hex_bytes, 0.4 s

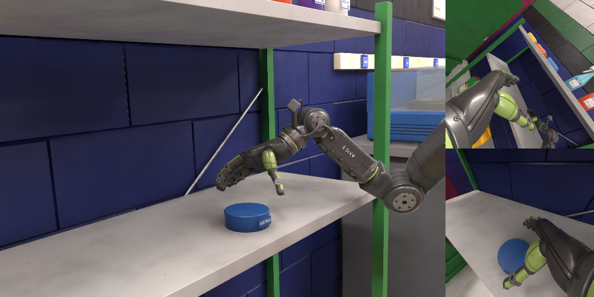R 44 226 839, -31 77 -56, -90 -5 43, 96, tips 15 -26 115, 21 120 115, 4 121 116, -13 121 113, -28 115 94. L 325 12 449, -46 -6 89, 89 -3 46, 96, tips 15 12 123, 21 -106 124, 4 -106 125, -13 -107 122, -28 -104 102. Camera 1151, -1 15 99, 100 5 0

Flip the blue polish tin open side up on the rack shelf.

80B7FA82B80080080000080182F8118007D08257FA7C28248017BB8298017C883A800800800800800800000800800800800800800800800800800800800800800800
